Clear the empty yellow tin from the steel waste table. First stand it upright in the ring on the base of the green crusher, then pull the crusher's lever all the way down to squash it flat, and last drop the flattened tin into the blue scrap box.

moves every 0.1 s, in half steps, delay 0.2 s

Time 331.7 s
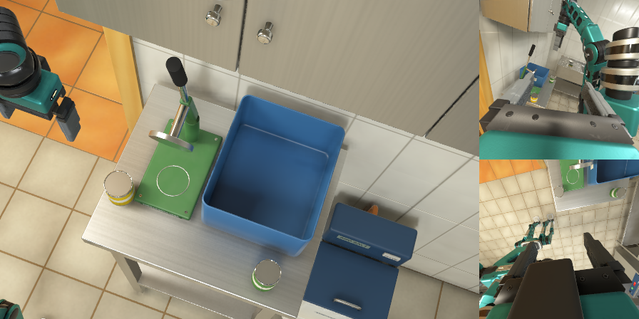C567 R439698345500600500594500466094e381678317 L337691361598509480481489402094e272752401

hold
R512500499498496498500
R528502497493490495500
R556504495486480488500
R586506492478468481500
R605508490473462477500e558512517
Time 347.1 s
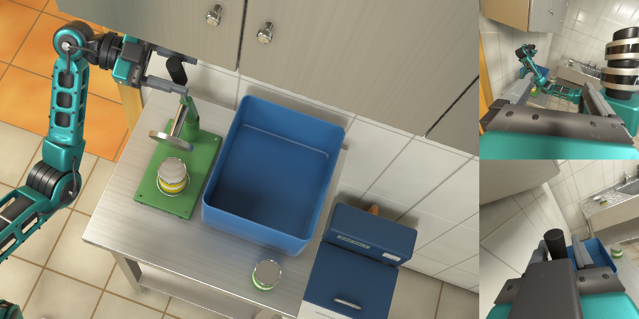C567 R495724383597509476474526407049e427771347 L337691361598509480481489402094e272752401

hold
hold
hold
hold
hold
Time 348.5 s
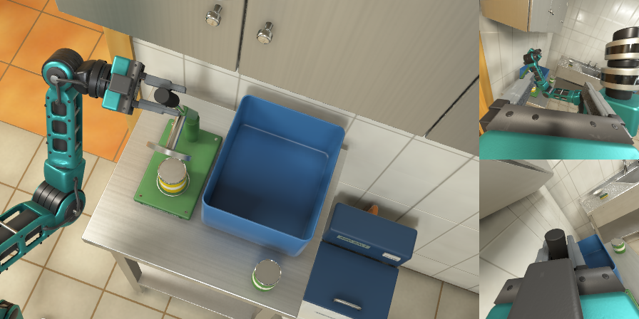C567 R490729369597507478477544413032e427782340 L337691361598509480481489402094e272752401

R470560421533502488500
R471568425533502488500
R474572431533502488500
R477574438533502490500e464564414
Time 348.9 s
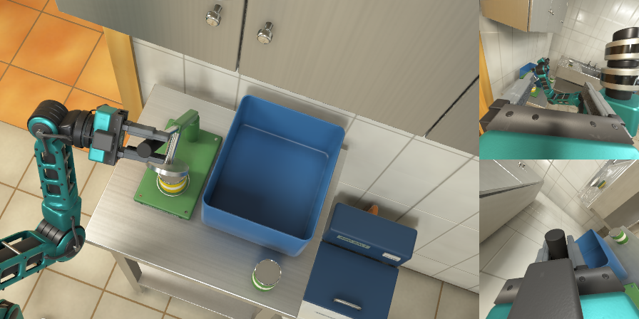C567 R483741351598504479482567428032e426799326 L337691361598509480481489402094e272752401

R477574444531502490500e460556414
R483564458525502493500e461542428
R486550469519502494500
R489536479514502496500
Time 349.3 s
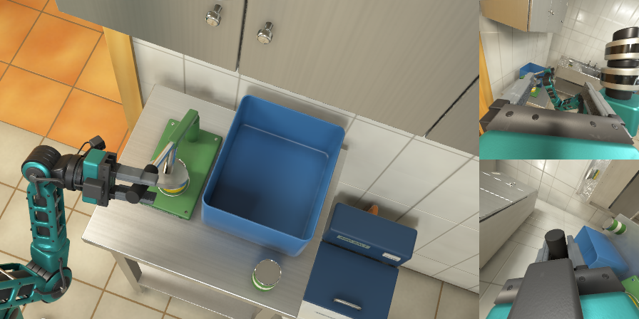C567 R478756337598500480489584447032e418814307 L337691361598509480481489402094e272752401

R492528487510502499500
R495524491508502499500
R495524491508502499500
R495524491508502499500
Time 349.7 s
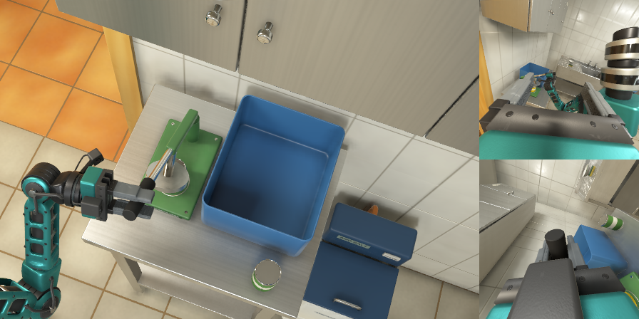C567 R477763333598498480492589455032e412818297 L337691361598509480481489402094e272752401

R495528489510502499500
R492540485514502496500
R492544485515500494500
R492552483517500494500e470508447
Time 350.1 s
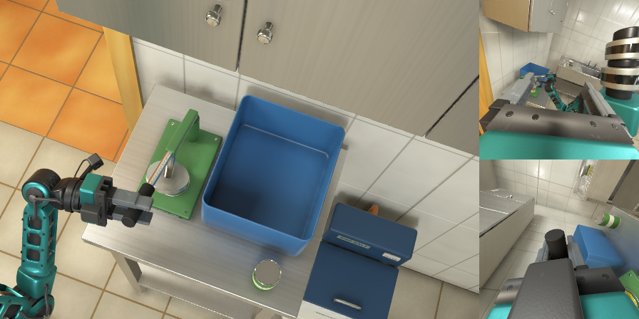C567 R476768330598498479493592461032e409820293 L337691361598509480481489402094e272752401

R492566481521500493500e464506438
R492578481525500491500e456504439
R492582485525500491500e457502447
R495572491523500493500e465500460
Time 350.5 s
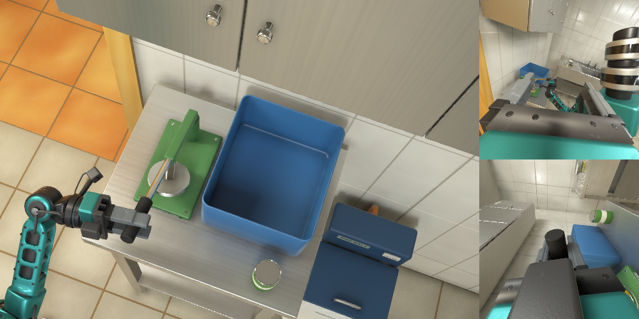C567 R474780326598496478499597475032e402822281 L337691361598509480481489402094e272752401

R495562495520500496500e475498475
R498550498516498496500
R498540500512498499500
R498532502510498499500
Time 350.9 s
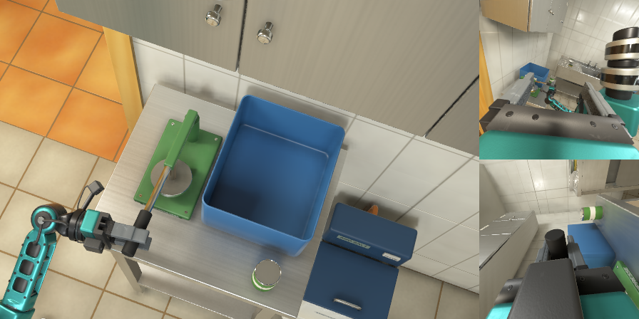C567 R473794323597493477506600492032e394822272 L337691361598509480481489402094e272752401

R498530502508498499500
R498524502506500501500
R498518502504500502500
hold
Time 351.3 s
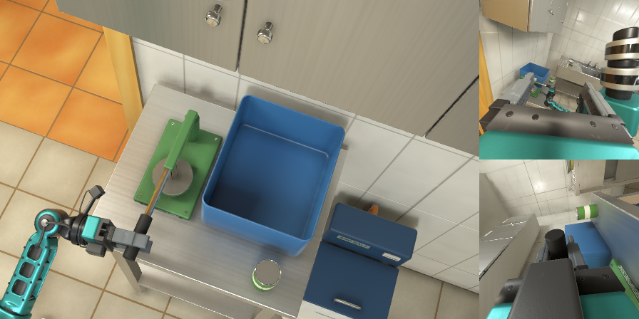C567 R473800323597492477508600498032e392822270 L337691361598509480481489402094e272752401

hold
R498502504500500504500
R499482506493500505500
R501448510481498510500
R504422516473500511500e532504534
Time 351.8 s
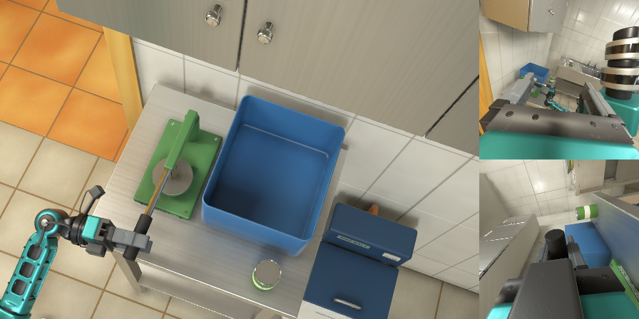C567 R473800323597492477508600498032e392822270 L337691361598509480481489402094e272752401

R507408523469500512500e547502553
R508404529467500512500e551498573
R510404537467500512500e557492588
R513406543467500512500e564482599
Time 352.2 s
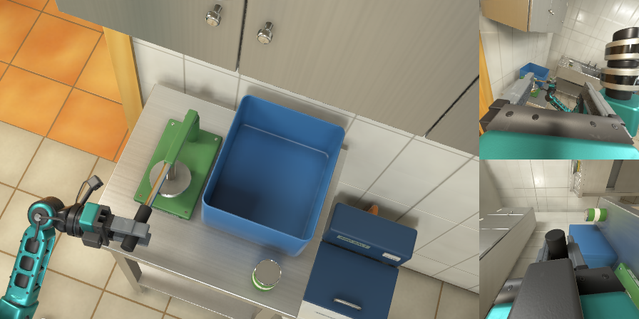C567 R474784325597495478500598479032e398822277 L337691361598509480481489402094e272752401

R516410548467500512500e565472603
R519414554467500510500e561460604
R519418562467500510500e556448602
R522420568465500510500e552438597
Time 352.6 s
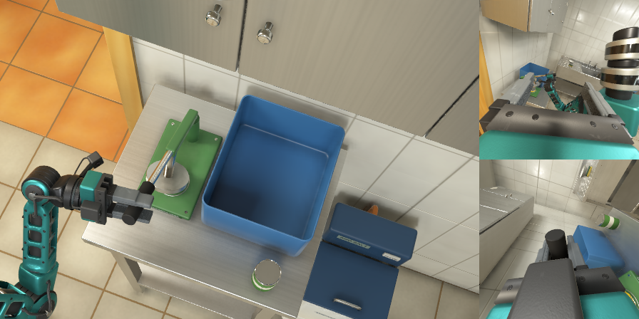C567 R477762333598500479490588454032e412818298 L337691361598509480481489402094e272752401

R525426572465498512500e543432590
R525432578465498512500
R528438581465498512500
R528444585465498512500
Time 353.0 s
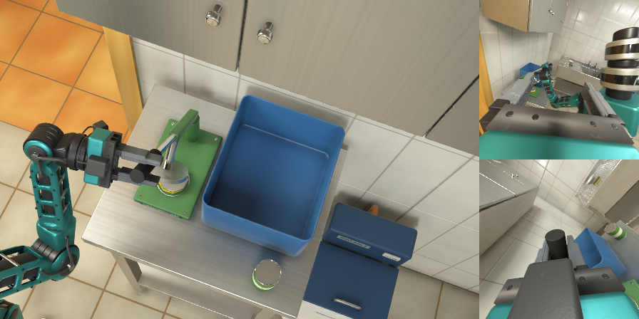C567 R482744346597503478482572432032e423805320 L337691361598509480481489402094e272752401

R530452587467498512500
R530458587467498512500
R530468581471498511500
R525476574475498509500
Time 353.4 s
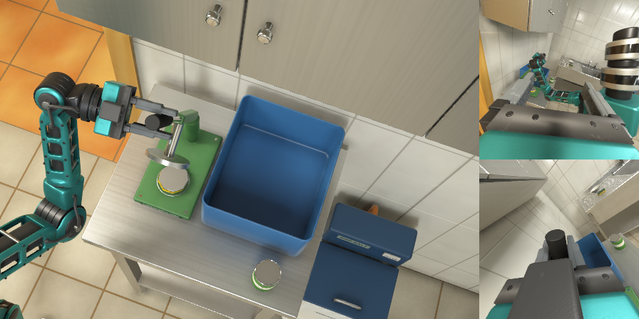C567 R488731364597506476476550416032e427788336 L337691361598509480481489402094e272752401

R518486552483498508500
R512494533489498505520
R506500515
R503502506
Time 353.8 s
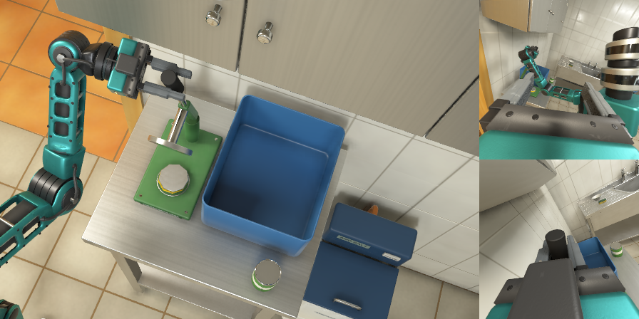C567 R493724379596508475473531409032e427774345 L337691361598509480481489402094e272752401

hold
hold
hold
hold
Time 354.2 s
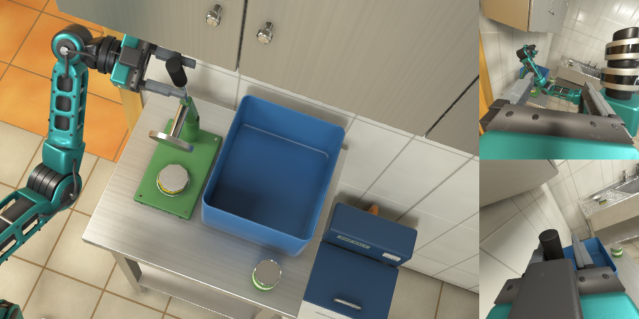C567 R494724381596509475474528408052e427773346 L337691361598509480481489402094e272752401

hold
R488498501500500500517
R472498505500500500527
R451502510500498500500e487508506
R439510513498494502526e482516504
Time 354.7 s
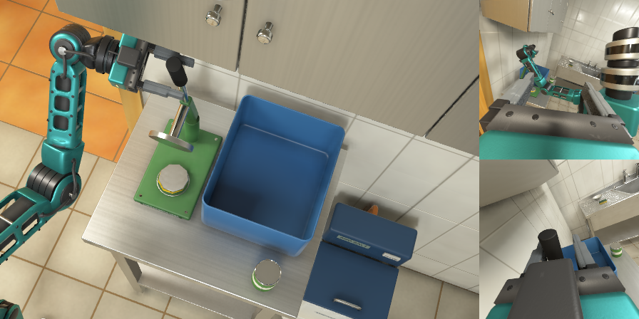C567 R492724381597509475474529408055e426773346 L337691361598509480481489402094e272752401

R442532507497488506500
R451558498495482509510
R469578490493476511500
R482592484492472515500
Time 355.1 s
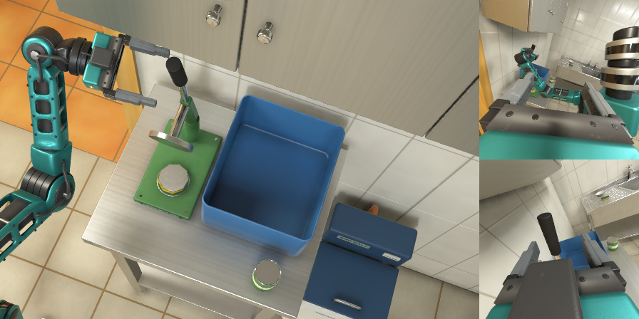C567 R480729383598512482480526406087e423778346 L337691361598509480481489402094e272752401

R490598481490472515500
R490598481489472513503e492574434
R490596481492470515500
R490596481492470517500
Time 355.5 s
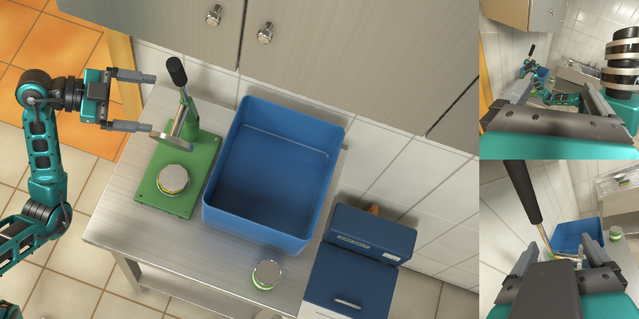C567 R475750380598521503499518402090e419795336 L337691361598509480481489402094e272752401

R490594481490472515500
R492592483488472516500
R494588483488472518500e490536431
R494584483488474520503e492528436
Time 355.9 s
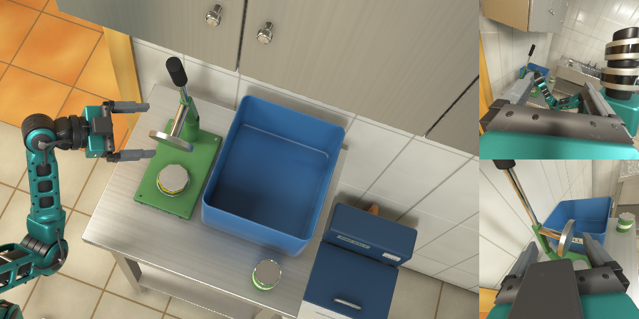C567 R473771375591533523520512403090e415809320 L337691361598509480481489402094e272752401

R496578486488476520500e493520444
R501574488486476520500
R503568488484478522500
R505560489482480522500
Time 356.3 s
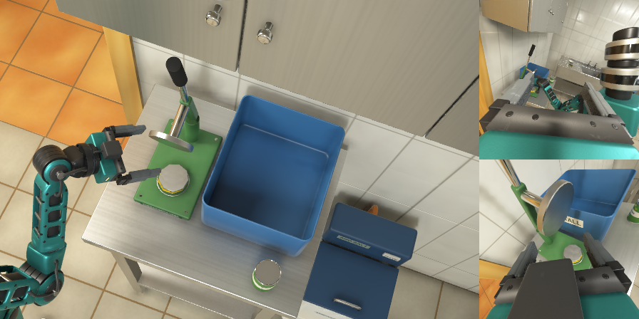C567 R472789372579549536538508408093e413816306 L337691361598509480481489402094e272752401

R509554491481482522500
R511546491481482524500
R513540492481484524500
R513538494479484523500
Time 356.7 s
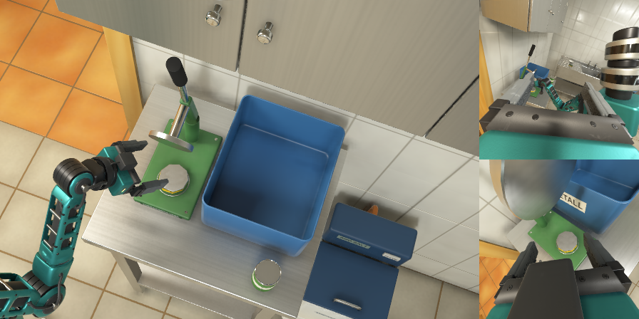C567 R474803370563566540551503414093e415817300 L337691361598509480481489402094e272752401

R513534494481484522500
R513530494482486520500
R509522495486490516500
R505514495491494511500
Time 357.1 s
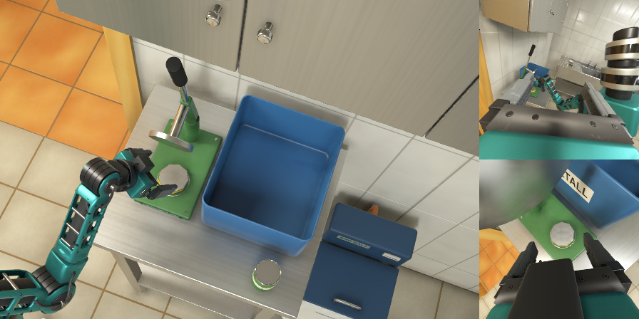C567 R476811368545582536561501421093e420814301 L337691361598509480481489402094e272752401

hold
R502502500
hold
hold
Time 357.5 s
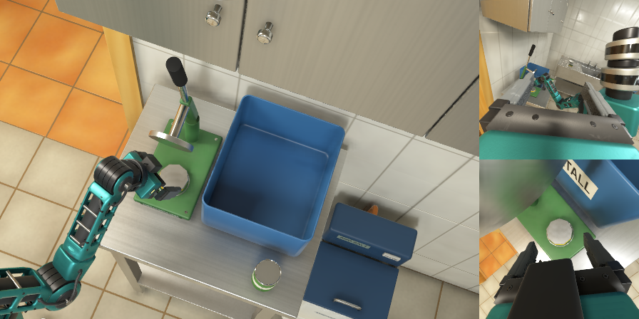C567 R478813367538587532564500423093e424812303 L337691361598509480481489402094e272752401

hold
R505514505
R514528512
R522546519
R529558523500500500494
R527556521
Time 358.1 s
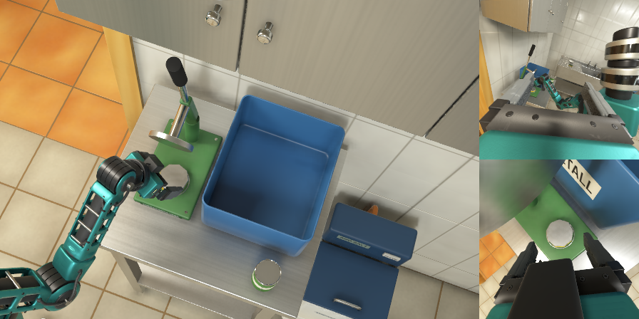C567 R479817369538587532564500423093e423812303 L337691361598509480481489402094e272752401

R520546518500500500491
R513530511
R509516505
R504508504
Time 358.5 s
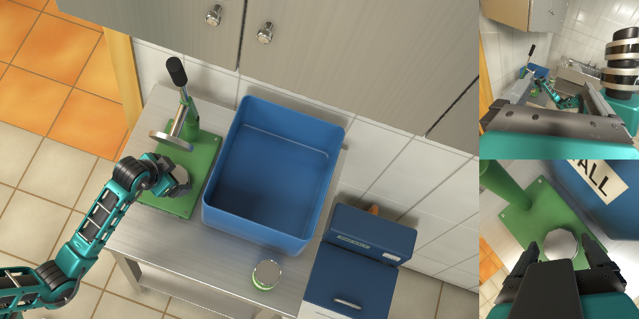C567 R485829373538587532564500423084e423812304 L337691361598509480481489402094e272752401

R500502502
hold
R500500498500500500472
hold
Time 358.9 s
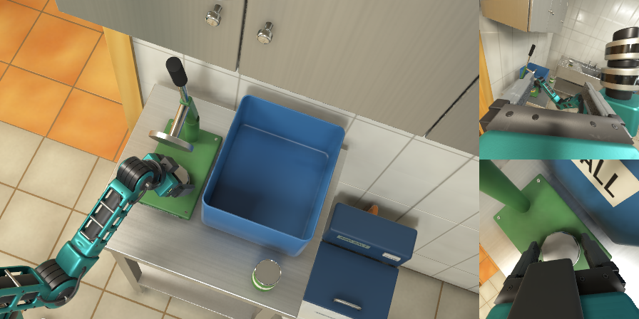C567 R486831374538587532564500423084e423812304 L337691361598509480481489402094e272752401

R500500500
hold
hold
hold
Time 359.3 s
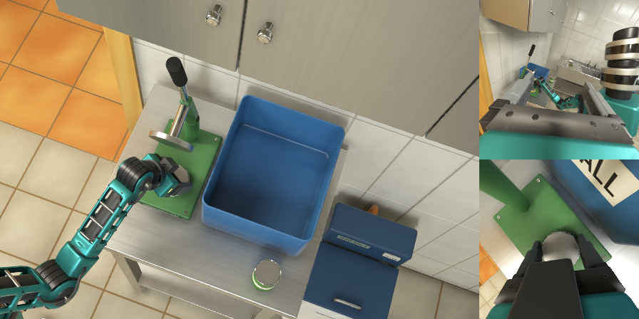C567 R486831374538587532564500423070e422812304 L337691361598509480481489402094e272752401

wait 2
R495492495
R490480487
R487462477500498498500
R488444469500494496500
R496428468501488492500
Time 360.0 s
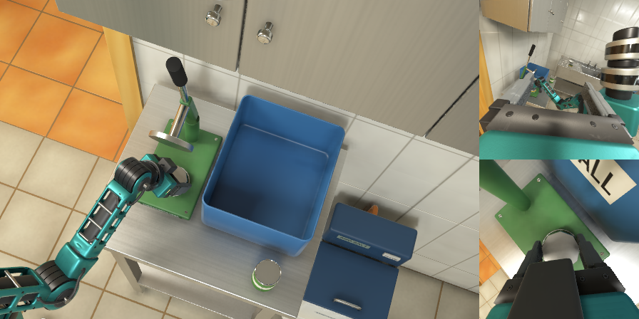C567 R485829373538587532564500423069e422812303 L337691361598509480481489402094e272752401

R505418471502482486500
R515408474502478484500
R521404477502476482500
R532408478502474484500
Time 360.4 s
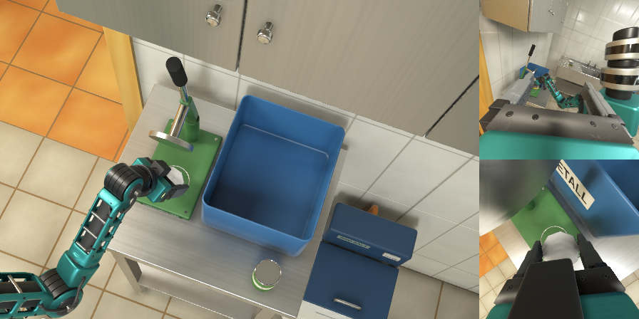C567 R484813366541583537571496429069e426811298 L337691361598509480481489402094e272752401

R540414477500472486500
R552426478495474493500
R566440480492478499500
R579462483489482507500
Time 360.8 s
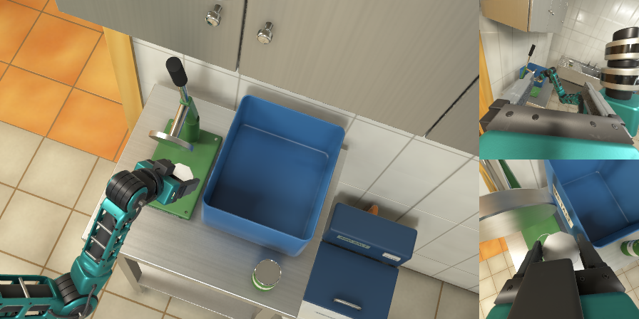C567 R490793361543578546582487445069e436804295 L337691361598509480481489402094e272752401

R587484486484486514500
R587504488482492518500
R581518490482494518500
R572536494484496516500
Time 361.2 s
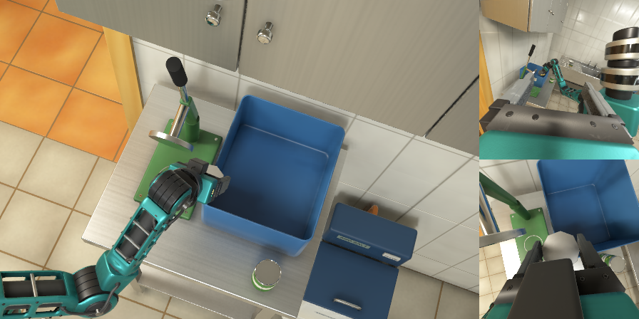C567 R507784357531584544590488459069e449787297 L337691361598509480481489402094e272752401

R564552496486498514500
R547566503489498509500
R531576506495500505500
R517582510496500502500
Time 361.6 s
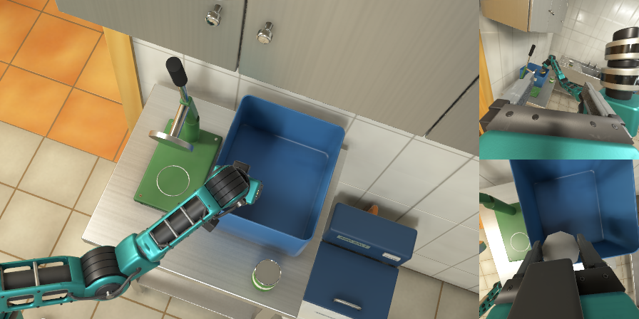C567 R523791355517592534593496464069e456771304 L337691361598509480481489402094e272752401

R510584513
R506580513
R503574510
R503558508
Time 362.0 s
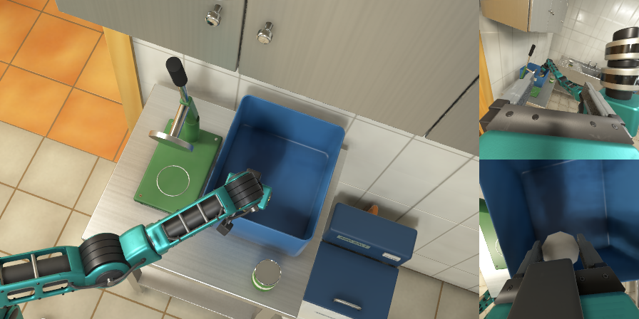C567 R528809357514594532594498465069e455769308 L337691361598509480481489402094e272752401

R503540506
R500518504
hold
R500500500
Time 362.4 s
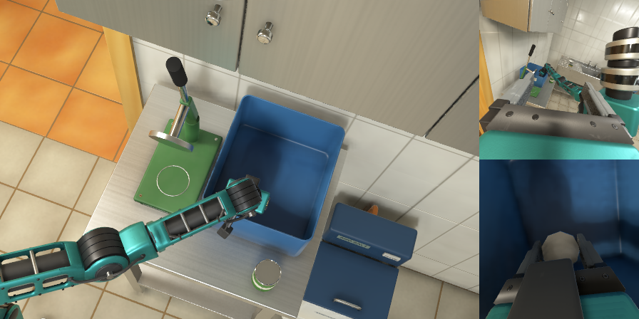C567 R529822359514594532594498465069e454769311 L337691361598509480481489402094e272752401

hold
R500500500500500500513
hold
hold
hold
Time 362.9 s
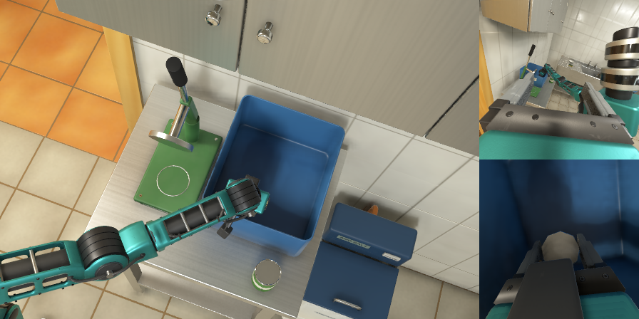C567 R529822359514594532594498465069e454769311 L337691361598509480481489402094e272752401

hold
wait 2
R500488498
R498470496498500500500
R495444491494500503500
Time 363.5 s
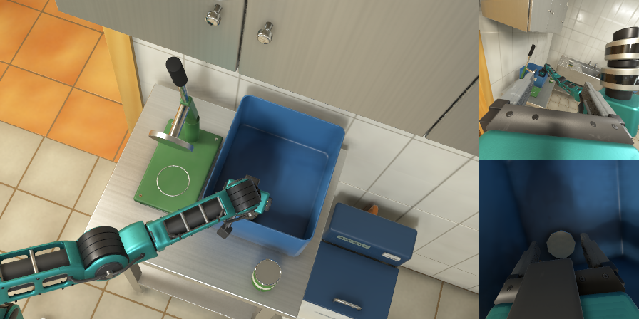C567 R529822359514594532594498465082e454769311 L337691361598509480481489402094e272752401

R494418487492500503500
R494402485490500503500
R492398485490502503503
R492400485491500505500
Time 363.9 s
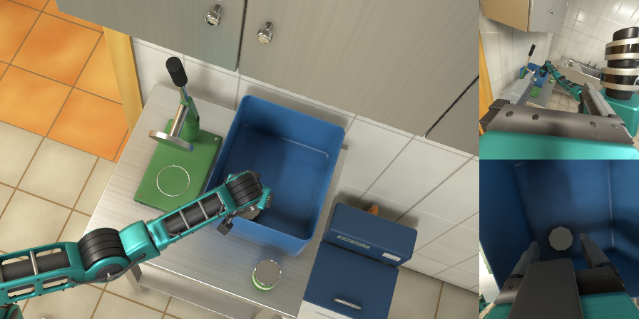C567 R528810357513595528594497465082e455767310 L337691361598509480481489402094e272752401

R494406485493500505500
R495426489494500503500
R497452492494500501500
R498476496
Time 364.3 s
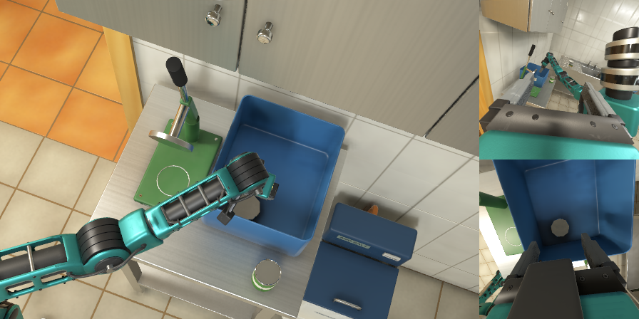C567 R527788354511597522593498464085e457755312 L337691361598509480481489402094e272752401

hold
R502500500
hold
hold
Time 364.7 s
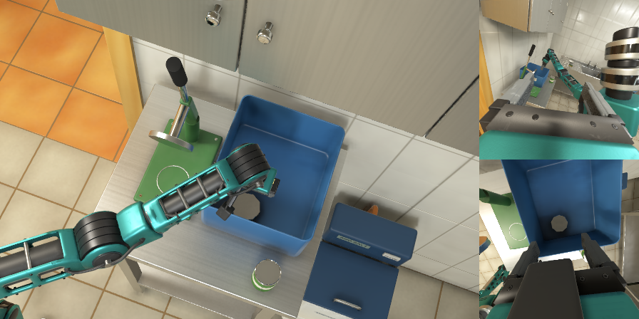C567 R526781353510598519593497465085e456750313 L337691361598509480481489402094e272752401

hold
hold
hold
hold
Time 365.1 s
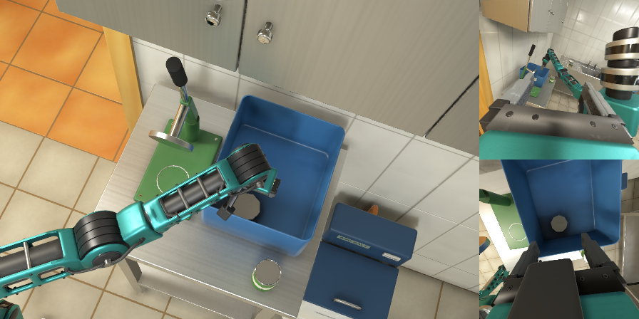C567 R526781353510598519593497465085e456749313 L337691361598509480481489402094e272752401

hold
hold
hold
hold
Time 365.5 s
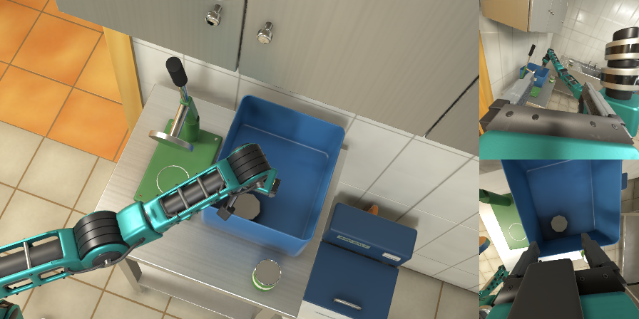C567 R526781353510598519593497465085e456749313 L337691361598509480481489402094e272752401

hold
hold
hold
hold
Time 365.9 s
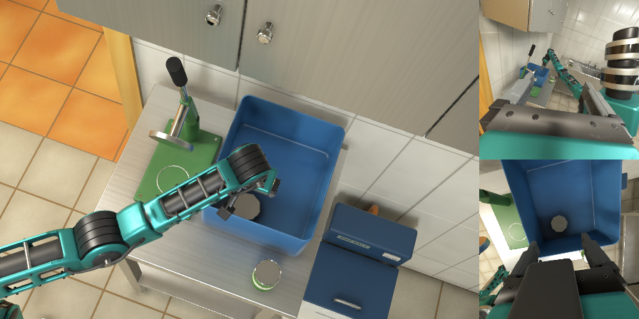C567 R526781353510598519593497465085e456750313 L337691361598509480481489402094e272752401

done
